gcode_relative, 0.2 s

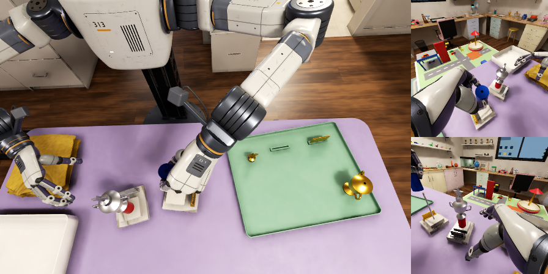R 554 -111 161, 5 61 -79, 96 19 21, 96, tips 15 -12 123, 21 106 124, 4 106 125, -13 107 122, -28 104 102. L 570 176 252, -19 -53 -82, -94 33 0, 17, tips 15 -23 124, 16 -67 125, 6 -45 63, -10 -42 56, -22 -42 51. Base. Camera 702 288 700, -44 -5 -89, 0 100 -6

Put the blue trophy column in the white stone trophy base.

T2 G91 G1 X3.1 Y-8.4 Z-1.3 A0.0 B-0.1 C-0.3 S2.0
